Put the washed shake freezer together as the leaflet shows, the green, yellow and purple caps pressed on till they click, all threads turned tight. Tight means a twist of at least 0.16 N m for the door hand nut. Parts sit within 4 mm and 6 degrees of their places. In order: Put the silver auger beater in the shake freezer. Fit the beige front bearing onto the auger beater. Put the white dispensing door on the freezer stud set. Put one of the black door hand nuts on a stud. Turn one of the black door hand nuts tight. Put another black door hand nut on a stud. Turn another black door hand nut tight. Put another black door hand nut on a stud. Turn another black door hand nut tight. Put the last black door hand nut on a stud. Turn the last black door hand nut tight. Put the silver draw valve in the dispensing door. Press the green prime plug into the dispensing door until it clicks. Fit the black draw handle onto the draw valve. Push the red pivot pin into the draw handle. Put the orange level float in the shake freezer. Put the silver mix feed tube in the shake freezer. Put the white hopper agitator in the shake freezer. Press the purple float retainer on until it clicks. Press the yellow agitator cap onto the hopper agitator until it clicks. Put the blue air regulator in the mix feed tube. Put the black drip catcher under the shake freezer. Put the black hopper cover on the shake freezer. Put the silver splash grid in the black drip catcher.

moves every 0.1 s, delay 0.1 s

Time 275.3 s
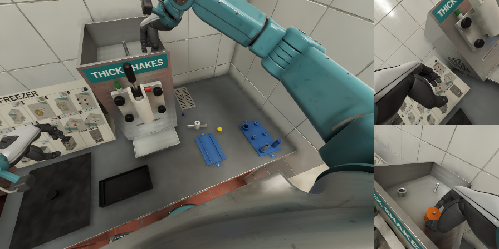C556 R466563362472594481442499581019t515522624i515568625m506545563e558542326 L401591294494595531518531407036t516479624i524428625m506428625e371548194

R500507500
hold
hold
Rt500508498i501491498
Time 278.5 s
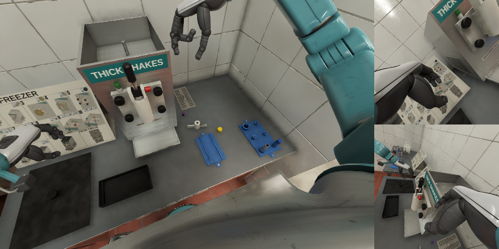C556 R504550340489594469405499532029t515516624i515578626m506543574e588543319 L401591294494595531518531407036t516479624i524428625m506428625e371548194

R541538492499489499500
R541537492499489499500e533508477
R541537492499490499500
R541537492500490499500
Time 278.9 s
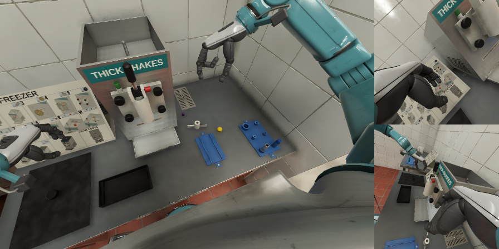C556 R522565336494594467402499517029t515516624i515578626m506543574e603548309 L401591294494595531518531407036t516479624i524428625m506428625e371547194

R541536492500490500500
R541536492499490500500
R541536492500490499500
R541537492500489499500
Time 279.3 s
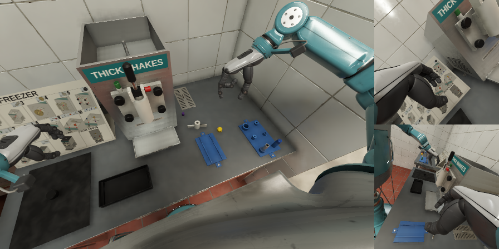C556 R539581333498594466400499503029t515516624i515578626m506543574e613548299 L401591294494595531518531407036t516479624i524428625m506428625e371547194

R542537492500489499500
R541536492500490500500
R541536492500490500500
R541537492500490499500
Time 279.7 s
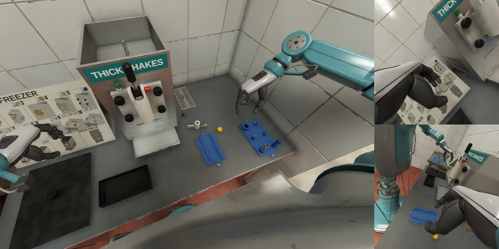C556 R557597330503594467401499488029t515516624i515578626m506543574e618547293 L401591294494595531518531407036t516479624i524428625m506428625e371547194

R541537492500489499500
R541536492500489499500
R540536492500490499500
R536536491500491499500
